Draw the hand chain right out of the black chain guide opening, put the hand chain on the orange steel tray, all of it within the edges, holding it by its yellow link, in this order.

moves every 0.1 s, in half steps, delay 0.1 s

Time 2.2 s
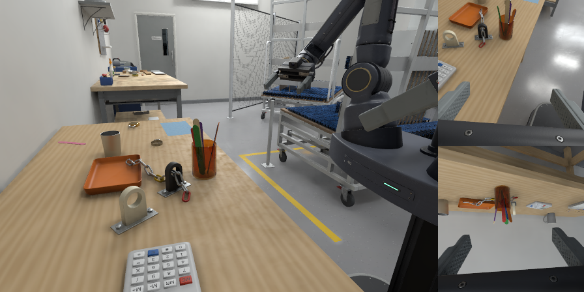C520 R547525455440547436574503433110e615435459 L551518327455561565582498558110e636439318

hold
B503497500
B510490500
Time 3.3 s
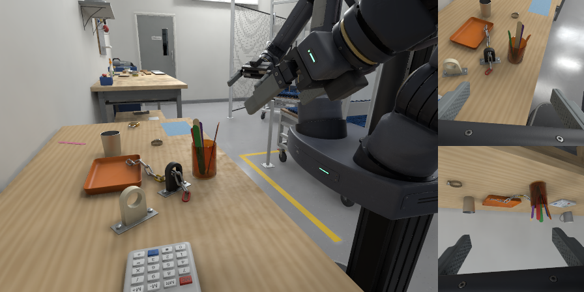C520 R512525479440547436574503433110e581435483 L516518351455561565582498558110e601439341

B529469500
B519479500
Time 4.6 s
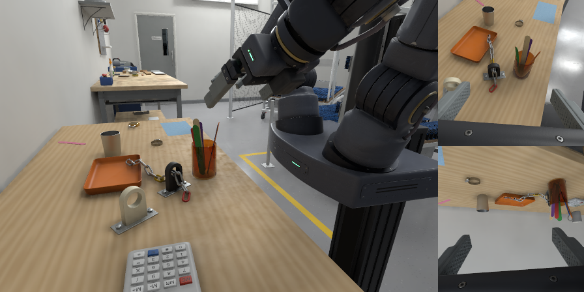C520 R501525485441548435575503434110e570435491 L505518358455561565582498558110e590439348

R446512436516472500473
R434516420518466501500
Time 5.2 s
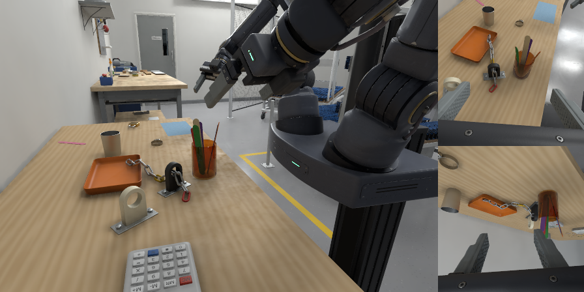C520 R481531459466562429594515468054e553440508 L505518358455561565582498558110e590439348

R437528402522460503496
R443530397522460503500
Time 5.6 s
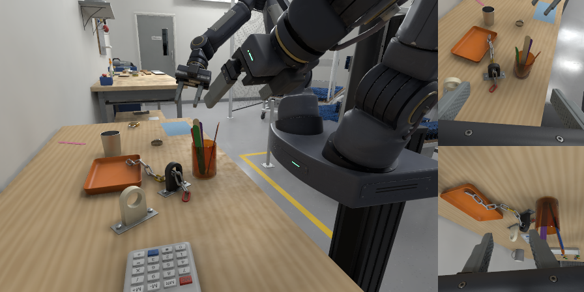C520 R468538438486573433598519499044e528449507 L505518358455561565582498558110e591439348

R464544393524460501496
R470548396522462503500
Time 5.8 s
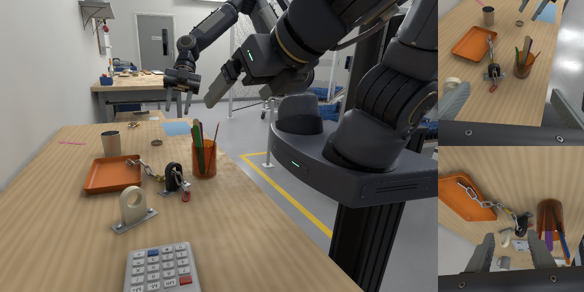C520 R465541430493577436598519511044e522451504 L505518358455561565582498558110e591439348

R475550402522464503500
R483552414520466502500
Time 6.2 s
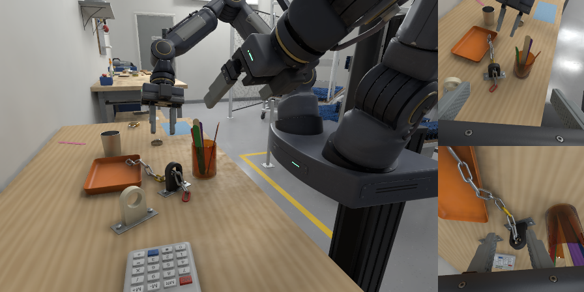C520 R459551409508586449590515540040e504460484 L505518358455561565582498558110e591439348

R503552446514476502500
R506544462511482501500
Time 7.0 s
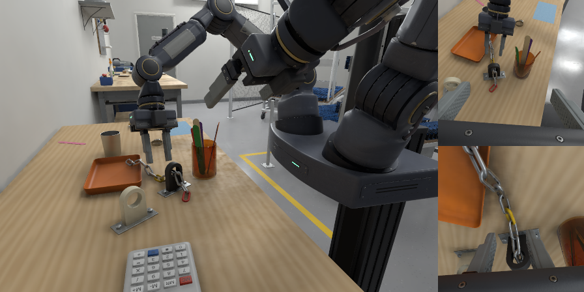C520 R460564396516591463580511560040e496470467 L505518358455561565582498558110e591439348

hold
R502498503
R502496503
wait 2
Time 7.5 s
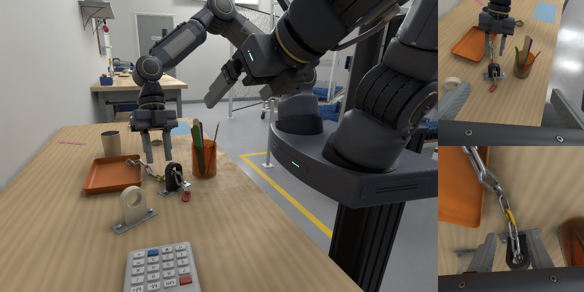C520 R460564396516591463580511560040e496469467 L505518358455561565582498558110e591439348

hold
R500512500500500500495
R499526498498498501491
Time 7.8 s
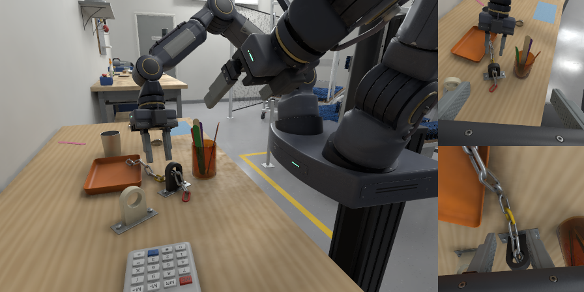C520 R460564396516591463580511560040e496469467 L505518358455561565582498558110e591439348

R499534498
R499534496500500500489
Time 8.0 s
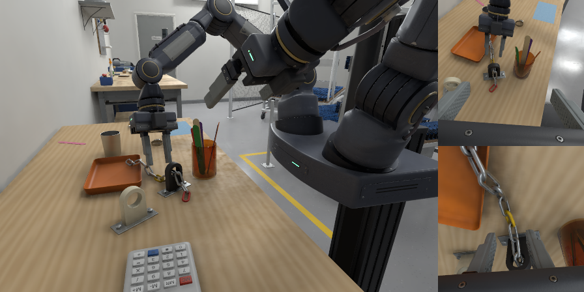C520 R460568395516591462579511560040e494472466 L505518358455561565582498558110e591439348

R500532497500500500500
R500530497
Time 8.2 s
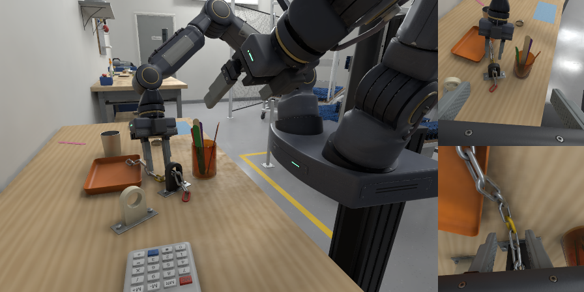C520 R459571395516591463579511560029e493474465 L505518358455561565582498558110e591439348

R499520498
R502514499500500500497
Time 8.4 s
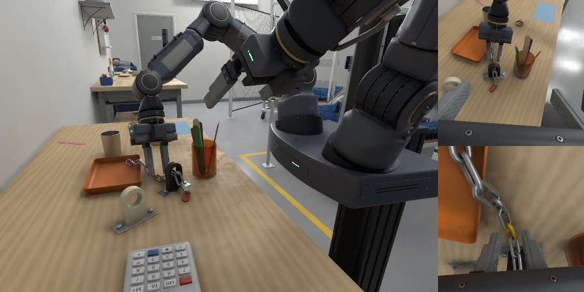C520 R459574394516591462579511560029e493475465 L505518358455561565582498558110e591439348

R502508499
R502506499
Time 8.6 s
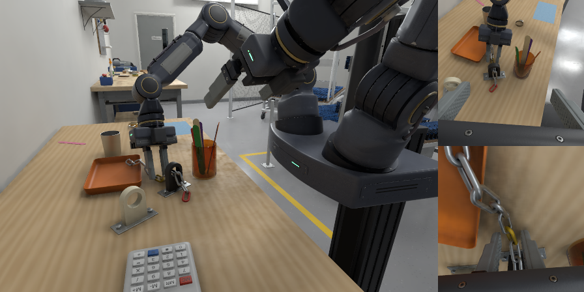C520 R459576394516591462579511560026e492477464 L505518358455561565582498558110e591439349

hold
hold
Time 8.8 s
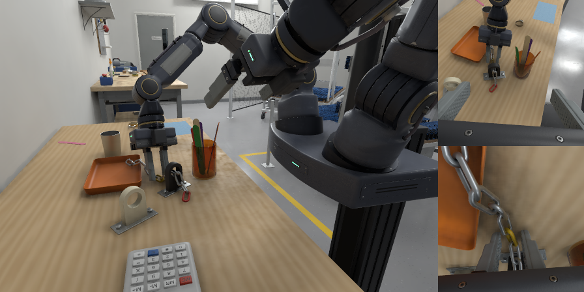C520 R459576394516591462579511560026e492477464 L505518358455561565582498558110e591439349

hold
R503502500498500501474
Re497506505
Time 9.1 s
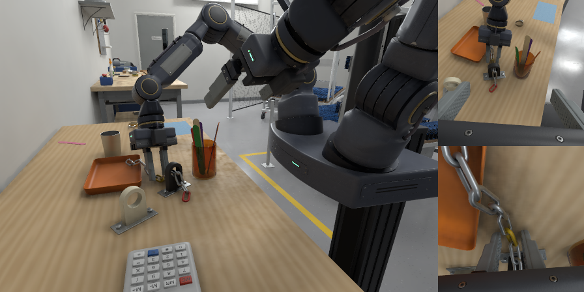C520 R459576394516591463579511560026e492477464 L505518358455561565582498558110e591439348

hold
R499502498
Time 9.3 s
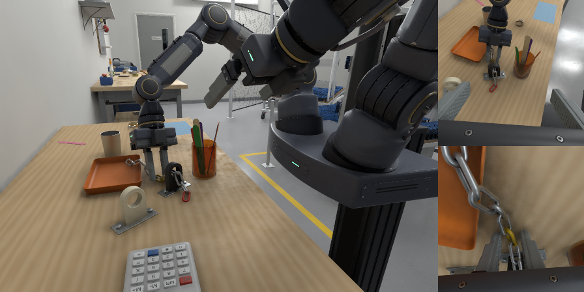C520 R460576394516591462579511560017e492477465 L505518358455561565582498558110e591439348

hold
hold
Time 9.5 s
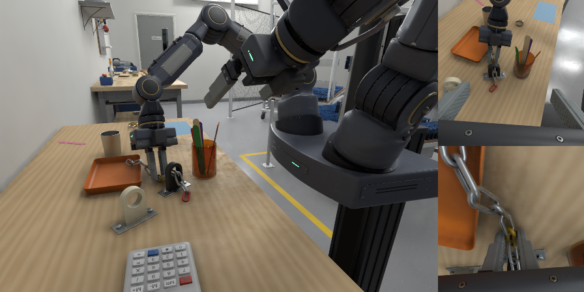C520 R459576394516591462579511560017e492477465 L505518358455561565582498558110e591439349

hold
R495486504
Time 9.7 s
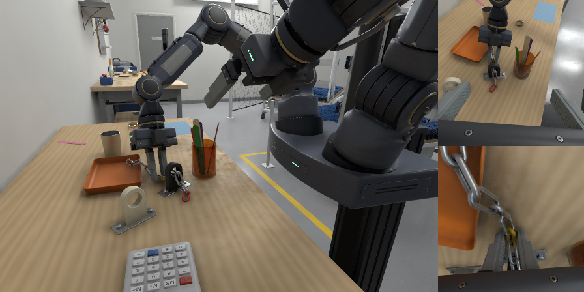C520 R459576394516591462579511560017e492477465 L505518358455561565582498558110e591439349

R492470509
R485454517
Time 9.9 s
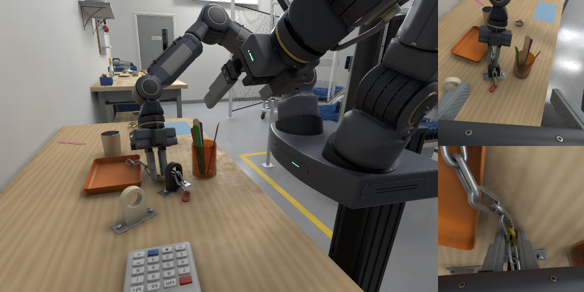C520 R459575394516591462579511560017e492477465 L505518358455561565582498558110e591439349

R480450523501500502500
R468452531501496507500
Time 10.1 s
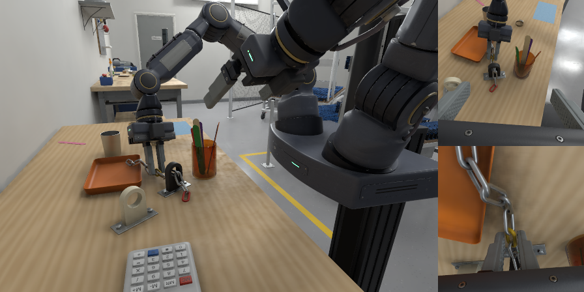C520 R457570396516591462579512560017e493473467 L505518358455561565582498558110e591439349

R460458537500490513500
R452460543502488519500
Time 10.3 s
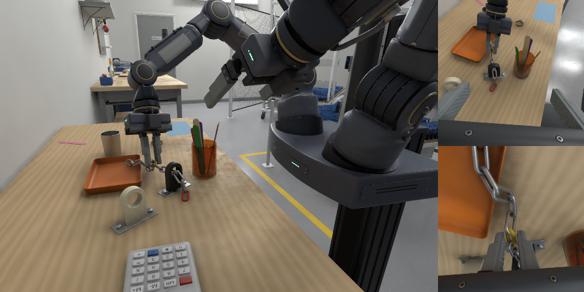C520 R454566398514592462578513561017e494473468 L505518358455561565582498558110e591439349

R451462544502486522500
R451460541500486523500
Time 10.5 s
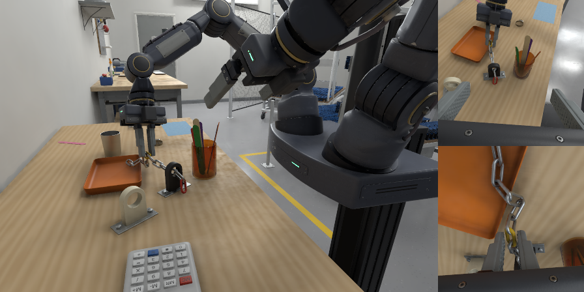C520 R449562402510592463574518565017e495471471 L505518358455561565582498558110e591439349

R453452537500484523500
R460438524502484524500
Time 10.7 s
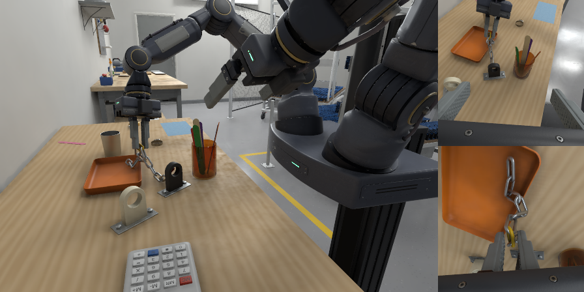C520 R444558407504593464569523569017e496469473 L505518358455561565582498558110e591439349

R463424512503484526500
R474412493501482527500
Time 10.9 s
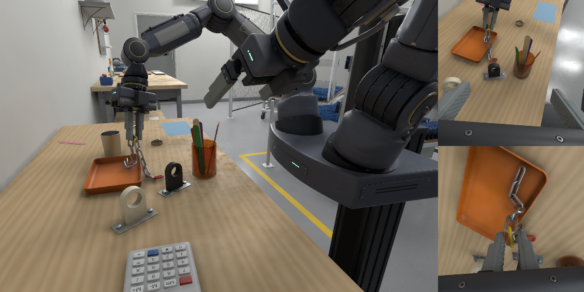C520 R439552410499593464563529573017e497467475 L505518358455561565582498558110e591439349

R478406479501480530500
R479412461501480530500e514482489
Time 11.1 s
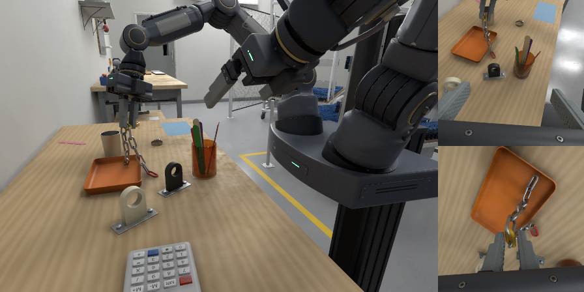C520 R436544409492593465555534576017e500464475 L505518358455561565582498558110e591439349

R473426447501482527500e505494478
R474450442500484523500
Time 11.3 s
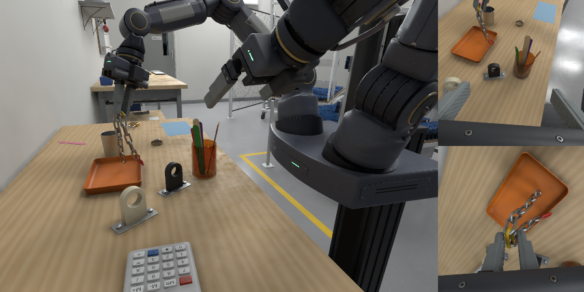C520 R434534405484592464545539580017e502461474 L505518358455561565582498558110e591439349

R476472445499486521500
R482486455501490517500
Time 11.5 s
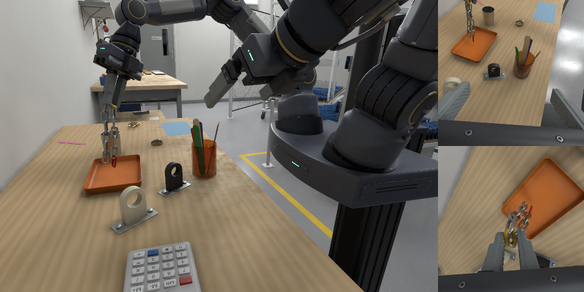C520 R431529399479591463537542583017e502461471 L505518358455561565582498558110e591439348

R488492469500492513500
R495496484
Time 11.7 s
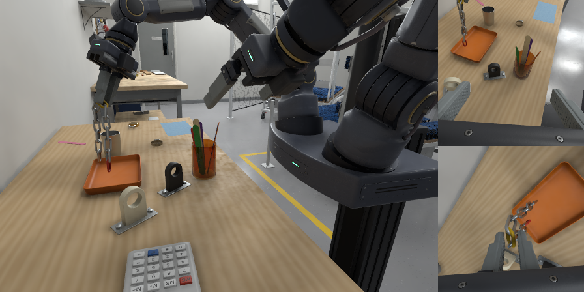C520 R428527393474589463530544585017e501463466 L505518358455561565582498558110e591439348

R499498496
hold
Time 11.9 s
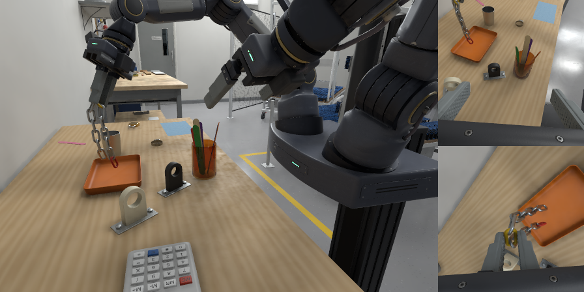C520 R428527392473589462528545585017e501463466 L505518358455561565582498558110e591439348

hold
hold
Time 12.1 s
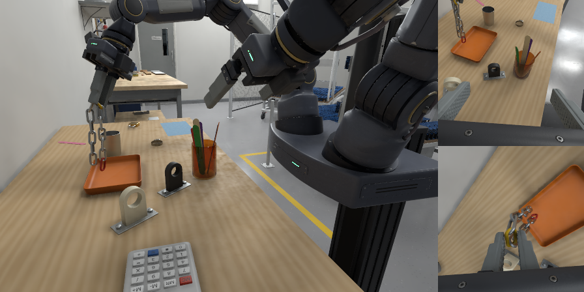C520 R427527392473588462528545585017e501463466 L505518358455561565582498558110e591439348

hold
hold
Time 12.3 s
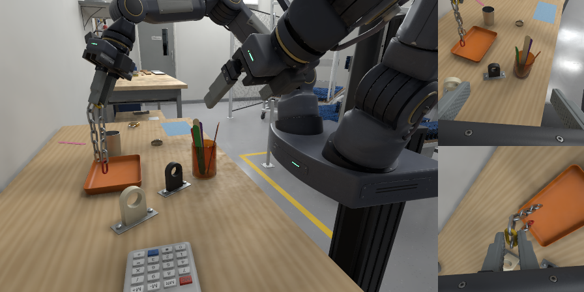C520 R428527392473588462528545585017e501463466 L505518358455561565582498558110e591439348

R502514503
R502534503
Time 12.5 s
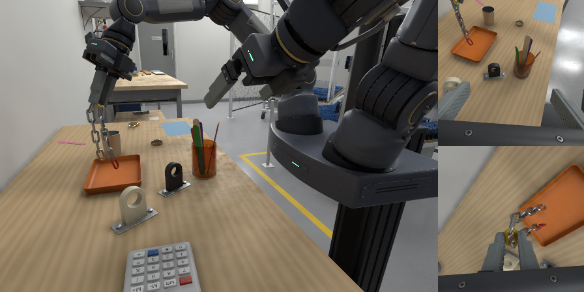C520 R428527392473588462528545585017e501463466 L505518358455561565582498558110e591439348

R501554504
R502564506
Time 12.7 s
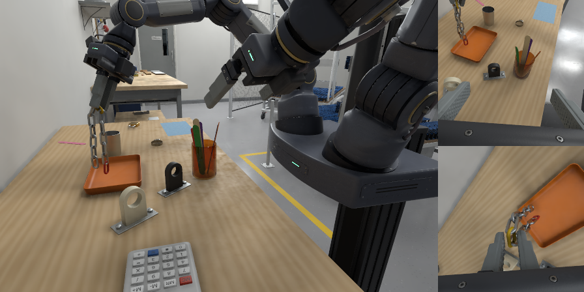C520 R428532392473588462528545585017e500464466 L505518358455561565582498558110e591439348

R503570513
R503570523
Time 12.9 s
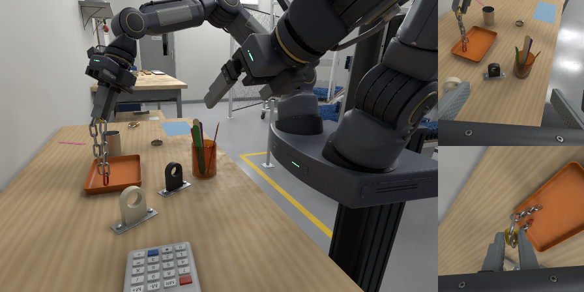C520 R428540392473588462528545585017e498466466 L505518358455561565582498558110e591439348

R503564533498502501500
R504562537
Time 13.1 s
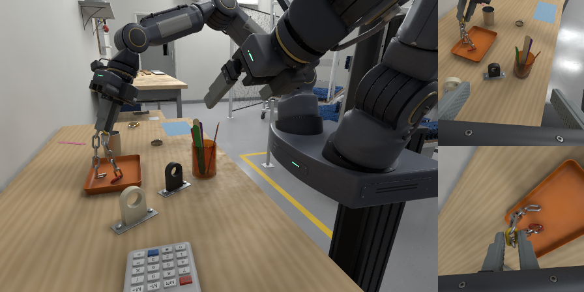C520 R428545394473588462528545585017e498467467 L505518358455561565582498558110e591439348

R504560540
R504558540
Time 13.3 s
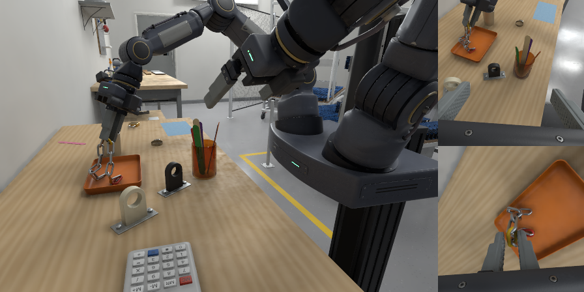C520 R428553399473588461528546584017e496469470 L505518358455561565582498558110e591439348

R506554539
R504550537
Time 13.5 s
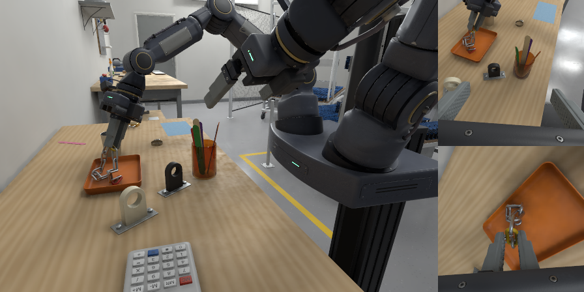C520 R428558402473588461528546584017e495470471 L505518358455561565582498558110e591439348

R503544533
R504540530
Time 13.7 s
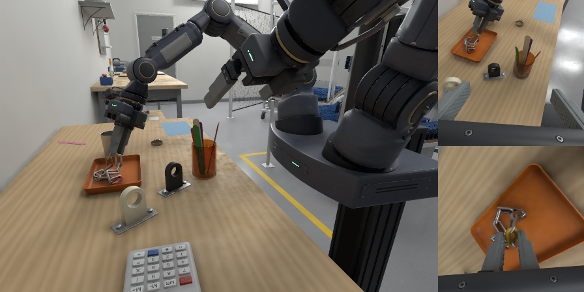C520 R428564405473588461528546584017e494471473 L505518358455561565582498558110e591439348

R503530526
R503522520
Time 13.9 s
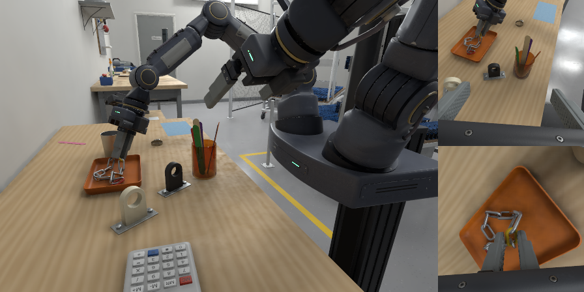C520 R428568408473588461528546584017e493473475 L505518358455561565582498558110e591439348

hold
R502504506502500499500
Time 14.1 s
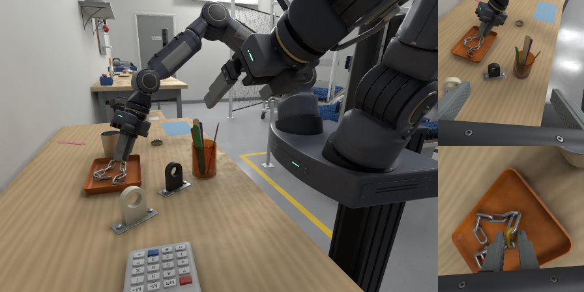C520 R428571411473588461528546584017e492474477 L505518358455561565582498558110e591439348

hold
hold
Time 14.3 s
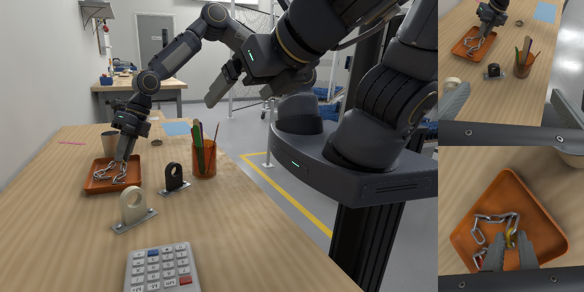C520 R428571411473588461529546584017e492474477 L505518358455561565582498558110e591439348

R501502502501500502513
hold
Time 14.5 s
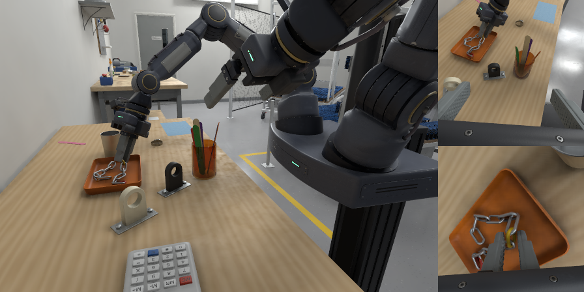C520 R428571411473588461529546584017e492474476 L505518358455561565582498558110e591439348

hold
R503500500
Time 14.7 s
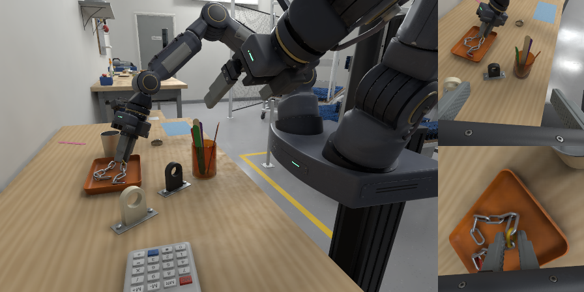C520 R428571411473588462528546584029e492474476 L505518358455561565582498558110e591439348

hold
hold
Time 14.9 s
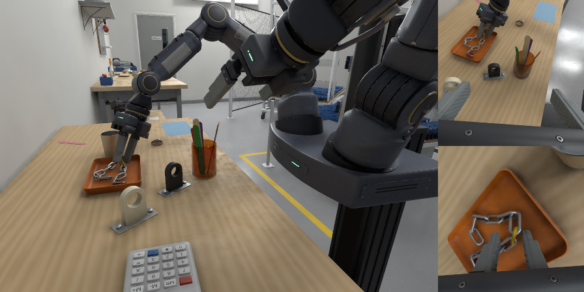C520 R428572411473588462528545584030e492474476 L505518358455561565582498558110e591439348

R501494502
R505478506
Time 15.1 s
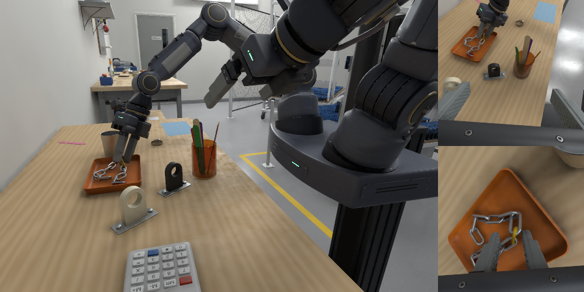C520 R429571411473588462528545584030e492474476 L505518358455561565582498558110e591439348

R509456511500500500513
R514432517
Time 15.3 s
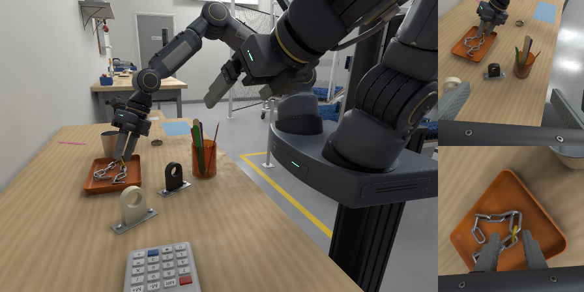C520 R429569412472588462528545584030e493473477 L505518358455561565582498558110e591439348

R519418523500500500529e533458535
R521414529e537456540
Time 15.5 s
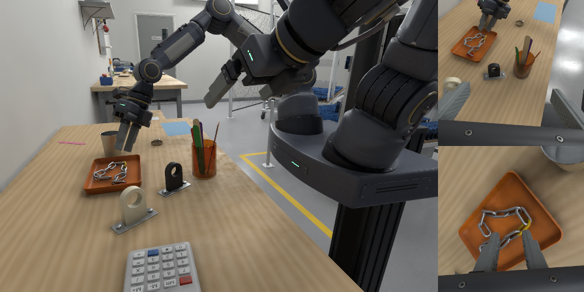C520 R430561413472588462528545584030e496469479 L505518358455561565582498558110e591439348

R522416531500500500536e540458534
R519432523e534466524
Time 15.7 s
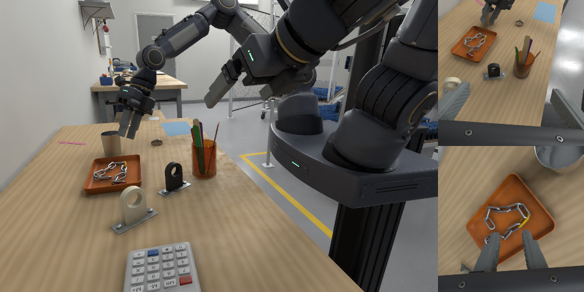C520 R432552417472588462528545584037e500464483 L505518358455561565582498558110e591439348

R514454517
R507476509
